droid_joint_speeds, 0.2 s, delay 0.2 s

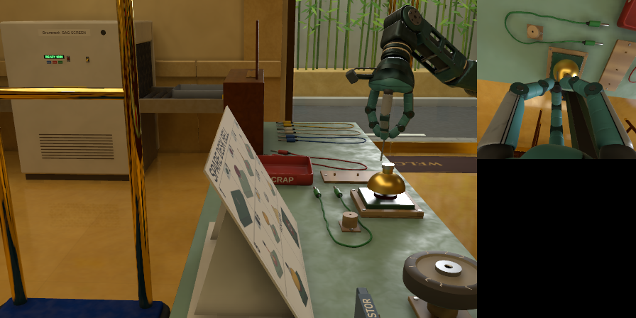R joints 43 26 101 33 -98 136, 459 -267 1074, 4 -2 -100, -97 -24 -3, 13, tips 0 -13 152, 13 8 152, -13 8 152. Torso joints 830. Base. Camera 1453 106 1323, -75 -59 -29, -62 78 0

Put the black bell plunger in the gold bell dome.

[0.01, -0.01, 0.01, 0.00, 0.00, -0.01, 1.00, 0.000, 0.000, 0.000, 0.000, 0.000, 0.000, 0.000, 0.000, 0.000, 0.000, 0.000, 0.000, 0.00]
